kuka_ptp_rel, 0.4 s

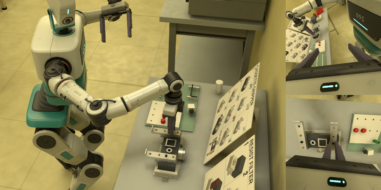R joints 95 55 -80 74 -91 104 -141, 525 -409 91, 0 1 -100, 35 94 1, 14. L joints 68 42 -22 128 -65 90 -25, 303 60 261, 1 -78 -63, -92 25 -32, 128. Torso joints 290. Base. Camera 368 -1552 1269, 3 76 -65, 100 -5 -2

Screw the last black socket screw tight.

R: PTP_REL {A1 -0.09, A2 0.03, A3 0.14, A4 0.05, A5 -0.09, A6 0.05, A7 6.43}
R: GRIP(0.2)
